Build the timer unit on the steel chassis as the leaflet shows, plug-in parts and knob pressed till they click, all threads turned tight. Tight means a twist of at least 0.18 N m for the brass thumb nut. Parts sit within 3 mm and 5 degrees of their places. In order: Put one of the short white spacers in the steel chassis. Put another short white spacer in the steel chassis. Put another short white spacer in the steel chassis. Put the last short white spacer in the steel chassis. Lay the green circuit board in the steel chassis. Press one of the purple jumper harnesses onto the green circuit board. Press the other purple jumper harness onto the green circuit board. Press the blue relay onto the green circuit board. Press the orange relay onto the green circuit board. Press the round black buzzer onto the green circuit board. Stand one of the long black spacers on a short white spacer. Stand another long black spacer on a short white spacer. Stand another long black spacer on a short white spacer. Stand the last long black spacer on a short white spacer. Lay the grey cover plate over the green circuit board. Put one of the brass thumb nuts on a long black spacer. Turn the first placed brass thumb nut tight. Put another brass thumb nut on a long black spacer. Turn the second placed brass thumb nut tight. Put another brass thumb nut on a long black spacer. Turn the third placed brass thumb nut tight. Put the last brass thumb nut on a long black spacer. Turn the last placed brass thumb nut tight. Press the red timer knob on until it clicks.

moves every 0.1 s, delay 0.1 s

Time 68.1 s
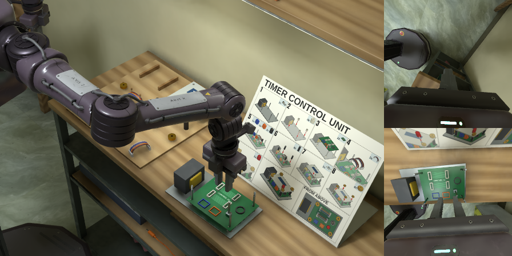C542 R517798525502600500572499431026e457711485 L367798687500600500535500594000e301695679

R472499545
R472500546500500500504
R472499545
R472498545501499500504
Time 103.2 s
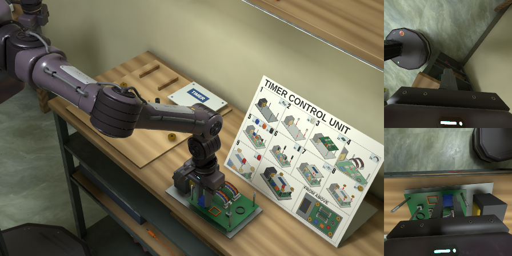C542 R506821525501600499428501569020e459709488 L366798687501600500535500594000e302694679

R498498499
R498496500
R498496500
hold
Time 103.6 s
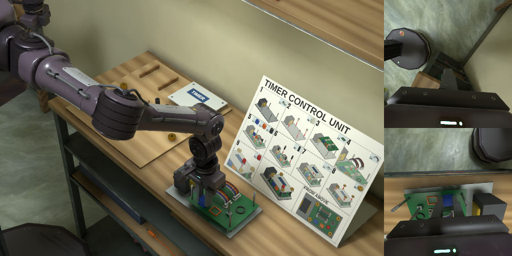C542 R506821525500600500428500569020e458709487 L368798687500600500535500594000e302695679

hold
hold
R498500501
R498501501500500500510
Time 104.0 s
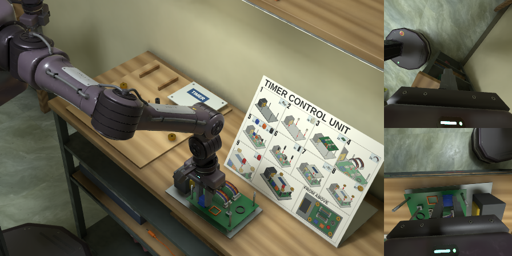C542 R506820525500600500428500569020e458709487 L367798687500600500535500594000e301694679

R498501500501500500507
hold
R498499500500500500500
hold
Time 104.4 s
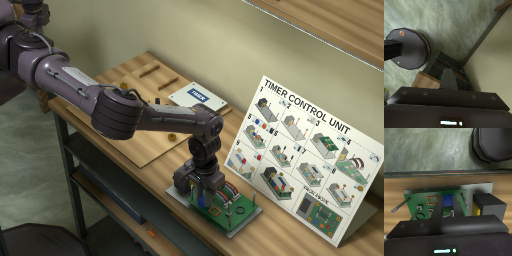C542 R506821525500600500428500569030e458709487 L367798687500600500535500594000e301694679

hold
R500497500
R499486500e496503496
R498472500
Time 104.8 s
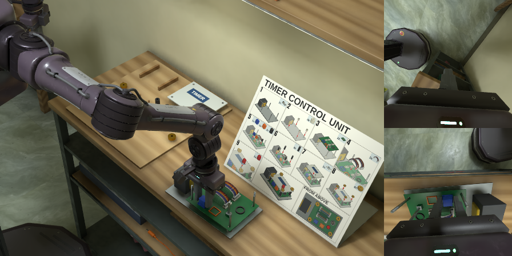C542 R506820525500600500428500569027e457709486 L367798687500600500535500594000e301695679

R496460502500499500500
R492454507500498500500
R482463519500496500500
R472475530500495500503
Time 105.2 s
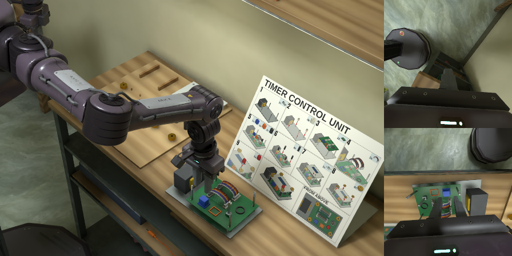C542 R505805527500600500427500568027e453708482 L367798687500600500535500594000e301695679

R466488537500494500500
R464496539500493500500
R463499540500493501500
R463500539500494501500
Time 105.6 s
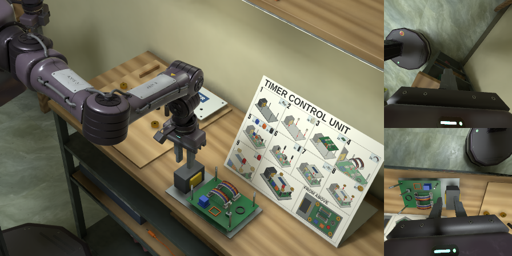C542 R491798542501600500421500561027e454708482 L367798687500600500535500594000e301695679

R463500539500494500500
R463499539500493500500
R463499539500493500500
R464500539500494500500
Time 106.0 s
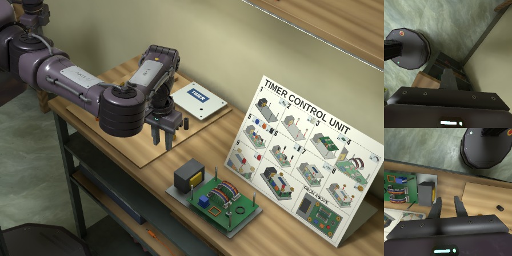C542 R473798562500600500414500552030e464710494 L367798687500600500535500594000e301695679

R464499539501494501500e524506541
R463499539501493500503e523504546
R463499539500493500500
R463499539500493500500e518502558
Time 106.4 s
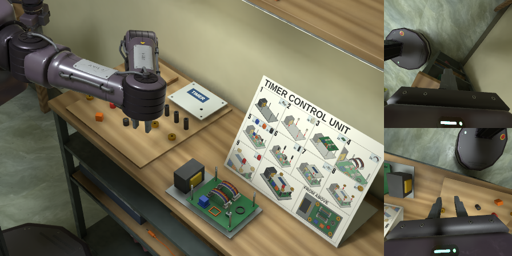C542 R458798580500600500410500543030e475712514 L367798687500600500535500594000e301695679

R463500540500493500500e515493561
R464500539500494500500e509486565
R464500539500494501500e501480566 Le502499500
R464501539501493501500e493479567
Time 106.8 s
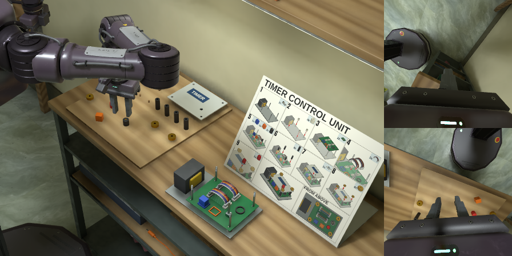C542 R442798598500600500406500534033e478707543 L367798687500600500535500594000e301694679

R466507537501493500500e489489561
R467514535500493500500
R472526528500494500503
R478534522501494500500
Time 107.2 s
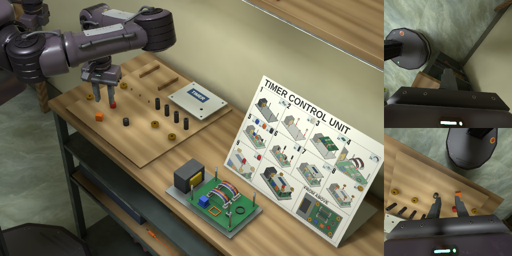C542 R429802613500600499403501525033e474705563 L367798687500600500535500594000e301694679

R488535512501495500500
R495528504501496500500
R499516500
hold
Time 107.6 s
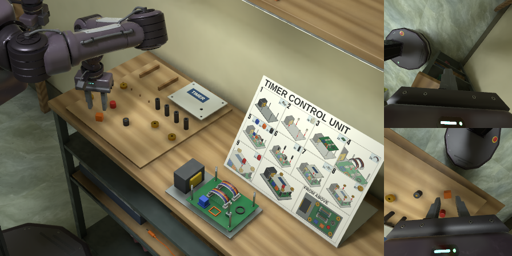C542 R423816620501600500401501517036e469713574 L367798687500600500535500594000e301694679

hold
hold
hold
hold
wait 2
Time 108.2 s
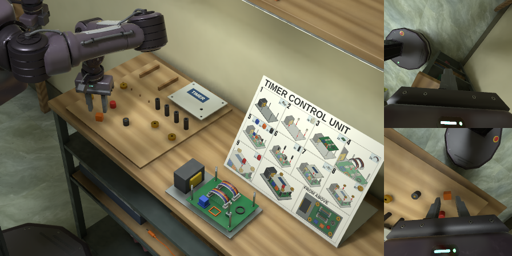C542 R423818620501600500401500517036e469714574 L367798687500600500535500594000e301694679

R501500497
hold
hold
hold
R500507499500500501500
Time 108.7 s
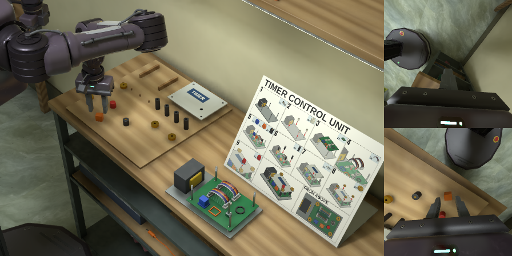C542 R423818620501600500401500517036e470714574 L367798687500600500535500594000e301694679

R500515499
R500516499
R500513499500499500463
R500508499
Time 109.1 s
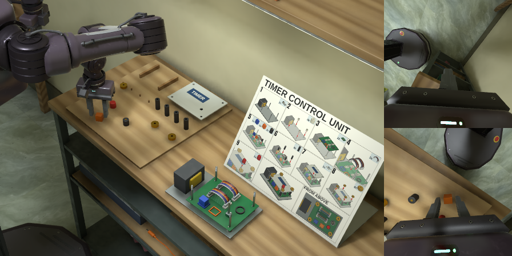C542 R423823620500600500401500517036e469717574 L367798687500600500535500594000e301694679

hold
R500500499
hold
hold
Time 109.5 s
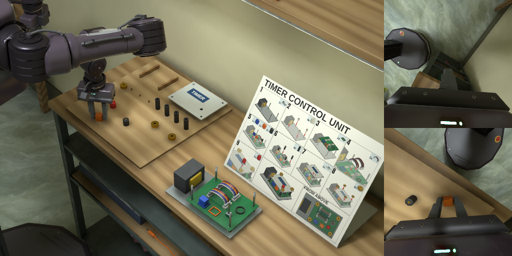C542 R423825620500600500401500516022e469718575 L367798687500600500535500594000e301694679

hold
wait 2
R500486498
R502472496500501500500
R507462491500503500500e508475488
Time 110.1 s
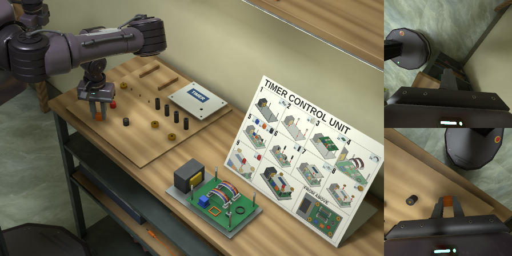C542 R423821619499600500401499516020e470715573 L367798687500600500535500594000e301694679

R513459484500504500500e512474478
R522465474500505500500
R529476466500506500500
R534488462500506500500
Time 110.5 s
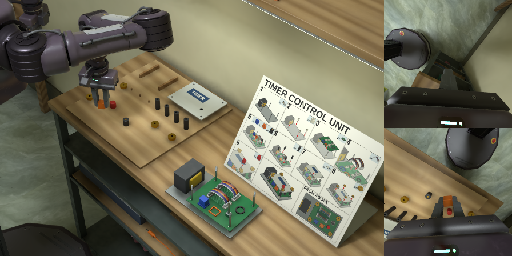C542 R431805611500600501403500523020e476706557 L367798687501600500535500594000e301694679

R535496460499506500500
R535499460499506500500
R535500461500506500500
R535500461500507499500
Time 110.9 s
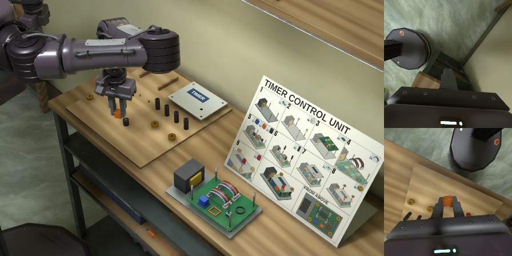C542 R446803593499600500405499532020e478706530 L367798687500600500535500594000e301694679

R535500460500507499500
R535500460500506500500
R535500460499506500500
R535499461499506499500
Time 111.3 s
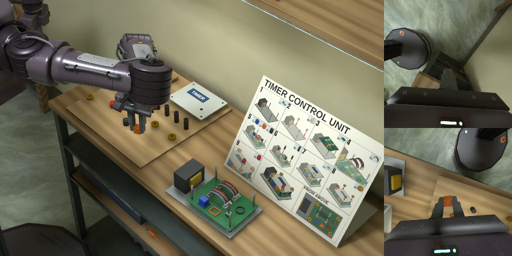C542 R460803578499600501408499540020e473708510 L367798687500600500535500594000e301694679

R535499461500507499500
R535499461500507500500
R534499461500506500500e478507473
R534500461500506499500
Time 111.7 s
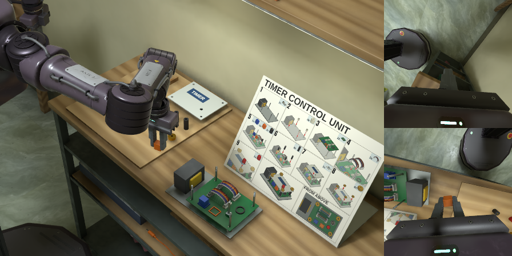C542 R478803558499600500414499550020e460712489 L367798687500600500535500594000e302694679

R534500461499506499500
R534499460499506500500
R534499461500507500500
R534500461500507499500
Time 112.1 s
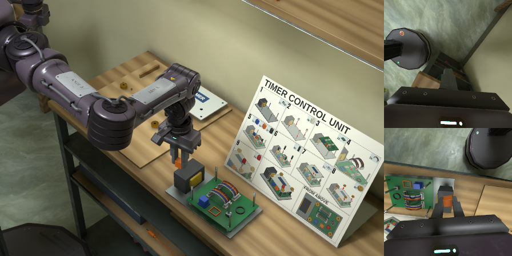C542 R494803540499600500419499558020e453713482 L367798687500600500535500594000e302694679

R534501462500506499500
R533506463499506499500
R530510466499506499500
R521515475500505499500
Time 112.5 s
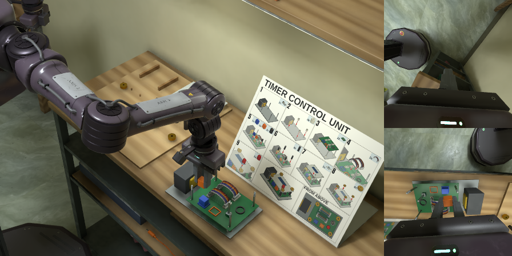C542 R507805525500600500424499565020e453712482 L367798687500600500535500594000e302694679

R512518485500503499500
R505515494
R500509499500501500500
R498504500
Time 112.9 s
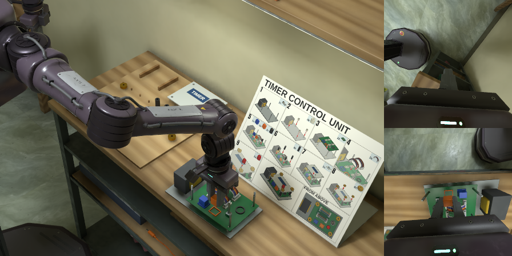C542 R514813518500600500428500569020e456711485 L367798687500600500535500594000e302694679

hold
hold
hold
hold
hold
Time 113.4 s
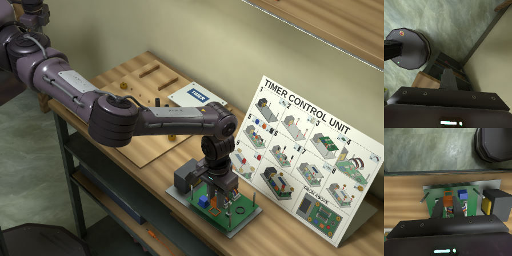C542 R514814518500600500428500569020e456711485 L367798687500600500535500594000e302694679

R498498502
R497498502
hold
hold
hold
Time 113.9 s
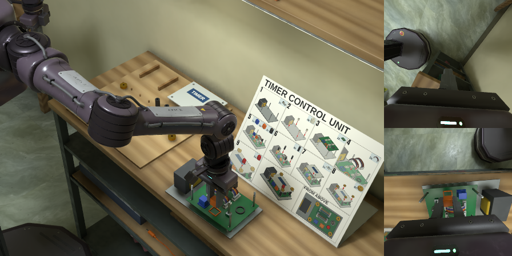C542 R513813518500600500428500569020e456711485 L367798687500600500535500594000e302694679

R499506499
R498513499
R498513499
R499510500
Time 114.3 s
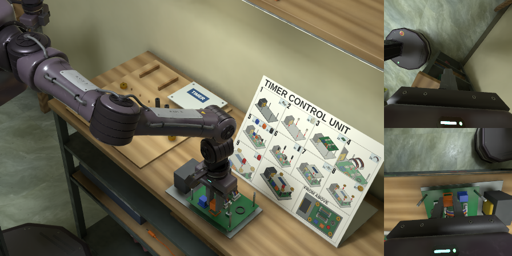C542 R513817518500600500428500569020e457711486 L367798687500600500535500594000e302694679

R499508500
R499507500
hold
R499502500
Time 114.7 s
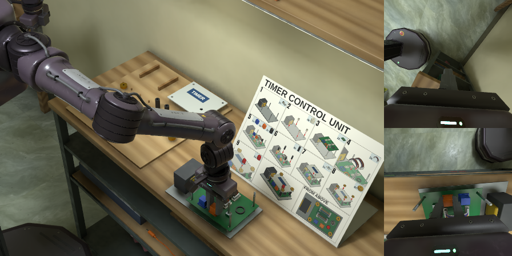C542 R513821518500600500428500569020e458711487 L367798687500600500535500594000e302694679

R499502500500499500500
hold
hold
R499509500
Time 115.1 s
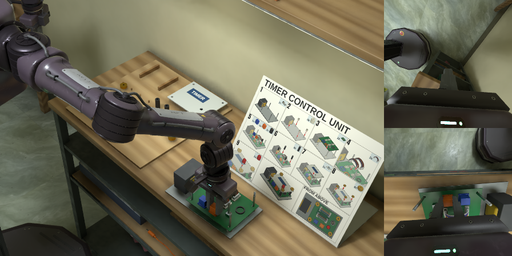C542 R513821518500600500427500569020e459711487 L367798687500600500535500594000e302694679

R499515500
R499517499
R499518499
hold
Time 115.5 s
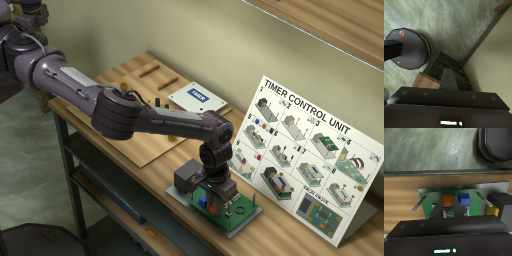C542 R513821518501600500428501569020e460711488 L366798687501600500535500594000e302694679

R498516499
R498507499
R498498499
R498496499
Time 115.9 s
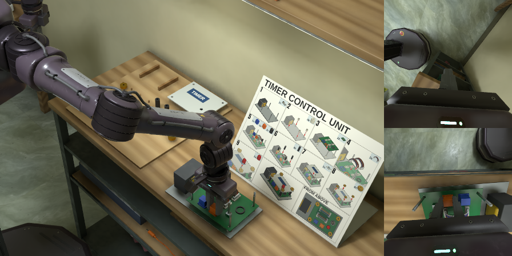C542 R513821518500600500427500569020e459711488 L367798687500600500535500594000e302694679

hold
hold
hold
hold
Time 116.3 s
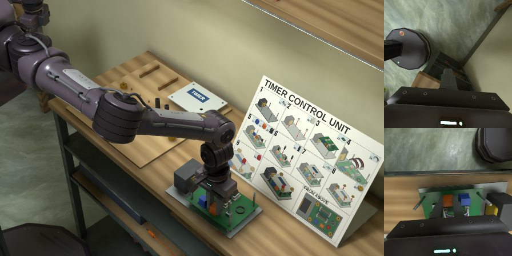C542 R513820518500600500427500569020e458711487 L367798687500600500535500594000e301694679

hold
R499500500
R499502500500500500510
R498501500500500500507
hold
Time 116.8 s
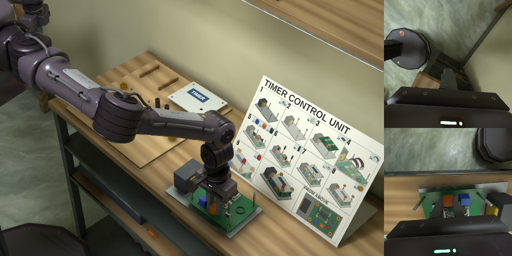C542 R513821518500600500428500569020e459711487 L367798687500600500535500594000e301694679

hold
hold
hold
R499497500
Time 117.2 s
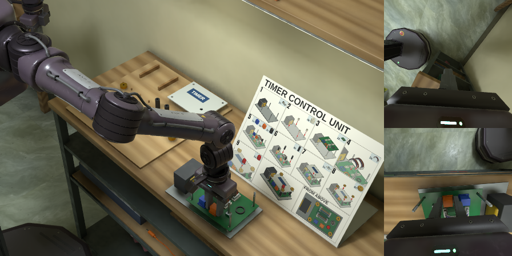C542 R513821518500600500427500569027e459711487 L367798687500600500535500594000e302694679

R499486500
R498473501e492503492
R493464507
R487462516
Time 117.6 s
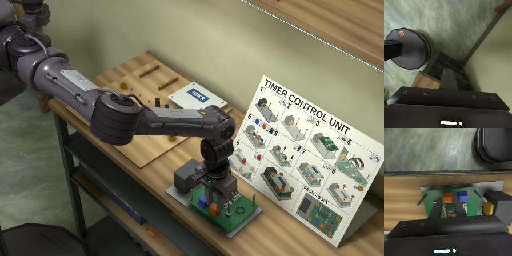C542 R513813518500600500428500569027e455712483 L367798687500600500535500594000e302694679

R479472527
R473486537
R469495542
R468498542
